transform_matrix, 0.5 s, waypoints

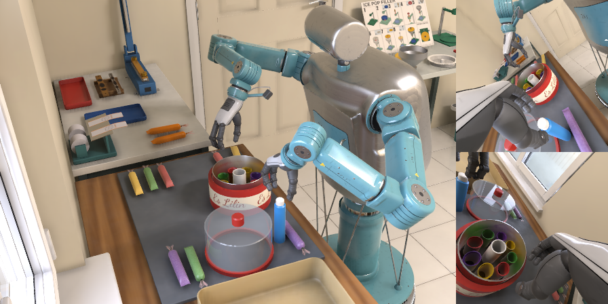R 503 -50 173, 0 -1 -100, 93 36 0, 47, tips 16 16 124, 21 78 125, 4 78 125. L 486 256 180, 0 0 -100, -22 98 0, 49, tips 15 -15 124, 21 -79 125, 4 -79 126. Base. Camera 1002 1188 928, -32 -80 -51, -92 40 -4
right matrix: -0.362 0.932 0.004 0.503 0.932 0.362 -0.010 -0.050 -0.010 0.000 -1.000 0.173; gripper: 0.047; thumb: 0.016 0.016 0.124; index: 0.021 0.078 0.125; middle: 0.004 0.078 0.125
left matrix: -0.976 -0.219 -0.002 0.486 -0.219 0.976 0.000 0.256 0.002 0.001 -1.000 0.180; gripper: 0.049; thumb: 0.015 -0.015 0.124; index: 0.021 -0.079 0.125; middle: 0.004 -0.079 0.126
base: 0.000 0.000 0.000

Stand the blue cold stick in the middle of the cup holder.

right matrix: -0.834 0.551 0.007 0.499 0.551 0.834 -0.003 -0.140 -0.008 0.001 -1.000 0.208; gripper: 0.048; middle: 0.004 0.079 0.125
left matrix: -0.976 -0.219 -0.002 0.485 -0.219 0.976 0.001 0.256 0.002 0.002 -1.000 0.180; index: 0.021 -0.078 0.125; middle: 0.004 -0.078 0.125
